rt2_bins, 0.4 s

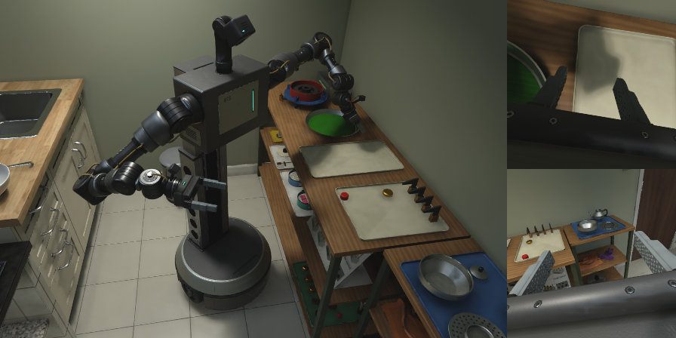R 414 -365 327, 83 56 -7, 56 -82 14, 110. L 359 655 117, 44 47 -77, 74 -68 1, 64. Base. Camera 1031 -878 1061, -53 58 -62, 72 69 2

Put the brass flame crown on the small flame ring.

0 128 128 128 128 128 128 0 190 77 124 128 127 87 107 128 128 128
